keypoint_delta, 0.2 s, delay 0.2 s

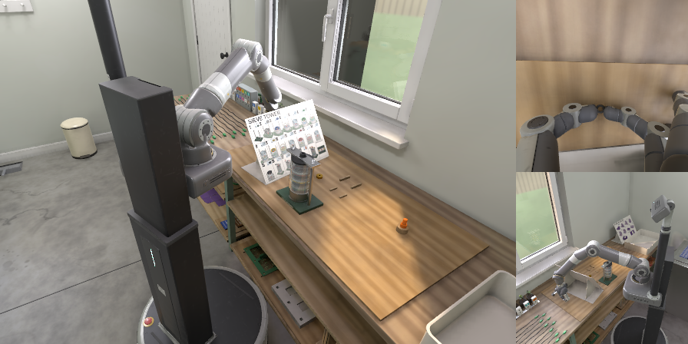R 69 767 1492, 1 100 1, 88 -1 48, 8, tips 0 -19 158, 30 117 164, 0 13 160, -30 117 163. Base. Camera 780, 0 53 85, 100 0 0

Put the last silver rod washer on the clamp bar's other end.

R500478499504499503490499495t500504498i500489507m500494497r500489507 B500500500
